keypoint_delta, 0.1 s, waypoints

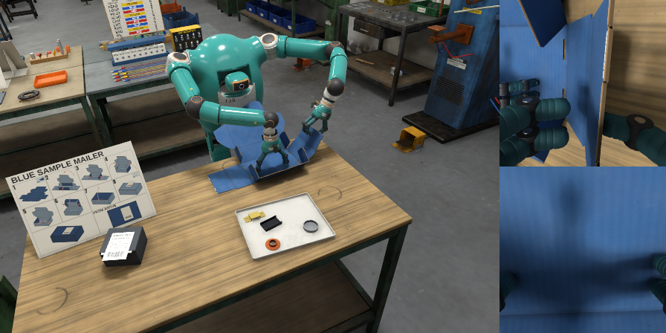R 35 901 1207, 0 100 -1, 91 0 43, 119, tips 0 -68 145, 12 68 146, -12 68 147. L 217 817 1314, -43 90 -12, 82 44 37, 20, tips 0 20 130, 12 -17 131, -12 -18 128. Base. Camera 1739, -4 59 80, 100 7 0

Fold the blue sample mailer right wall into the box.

R504512502504495505478504490t500503502i500497501m500501500 L478438487577513536535527517t500510501i500490499m500490503
